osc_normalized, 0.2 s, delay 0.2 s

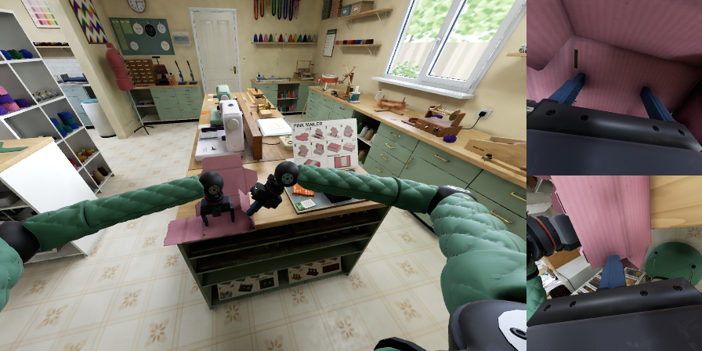R 598 -85 110, 2 64 -77, -3 -77 -64, 0. L 666 39 15, 0 0 -100, -3 -100 0, 100. Base. Head -14 36. Camera 145 -22 620, 78 -20 -59, -24 -97 0

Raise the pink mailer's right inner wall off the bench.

[-0.001, -0.002, 0.000, 0.000, 0.000, 0.000, 1.00, -0.002, -0.004, 0.002, 0.000, 0.000, 0.000, -0.81, 0.001, 0.001, 0.002, 0.000, 0.000]
